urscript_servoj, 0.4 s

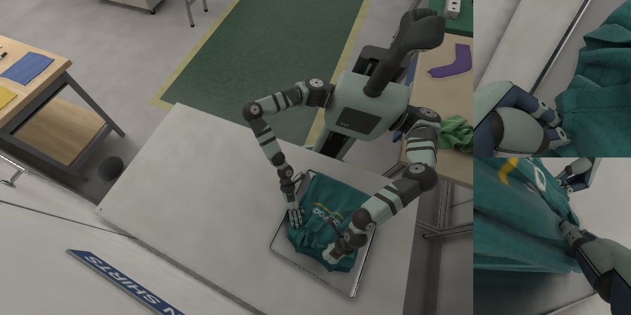R joints 100 46 56 112 11 23 -77, 534 -102 819, 22 16 -96, 78 57 28, 25, tips 47 87 63, 23 120 81, 4 129 85, -14 122 81. L joints 107 3 50 52 49 -22 -46, 639 76 859, -25 7 -97, -93 26 26, 0, tips 12 -33 106, 18 -44 106, 4 -44 107, -10 -39 103. Torso joints 661. Base. Camera 838 -154 1859, -38 -26 -89, -44 89 -8
servoj([1.7370, 0.8090, 0.9709, 1.9503, 0.1893, 0.4056, -1.3359]) # right
rq_move(176) # right
set_thumb([0.047, 0.087, 0.063]) # right
set_index([0.023, 0.120, 0.081]) # right
set_middle([0.004, 0.129, 0.085]) # right
set_ring([-0.014, 0.122, 0.081]) # right
servoj([1.8590, 0.0537, 0.8810, 0.9033, 0.8522, -0.3914, -0.7973]) # left
rq_move(255) # left
set_thumb([0.012, -0.033, 0.106]) # left
set_index([0.018, -0.044, 0.106]) # left
set_middle([0.004, -0.044, 0.107]) # left
set_ring([-0.010, -0.039, 0.103]) # left
set_torso([0.661])
set_base([0.000, 0.000, 0.0000])

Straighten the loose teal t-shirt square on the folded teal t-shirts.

servoj([1.7386, 0.8024, 0.9697, 1.9448, 0.2063, 0.3999, -1.3239]) # right
rq_move(183) # right
set_thumb([0.047, 0.087, 0.062]) # right
set_index([0.023, 0.119, 0.083]) # right
set_middle([0.003, 0.125, 0.089]) # right
set_ring([-0.015, 0.122, 0.082]) # right
servoj([1.9026, 0.1015, 0.9026, 0.9876, 0.8575, -0.3482, -0.7768]) # left
set_thumb([0.019, -0.074, 0.080]) # left
set_index([0.015, -0.019, 0.092]) # left
set_middle([0.004, -0.029, 0.099]) # left
set_ring([-0.010, -0.039, 0.102]) # left
set_base([0.000, 0.000, -0.0002])
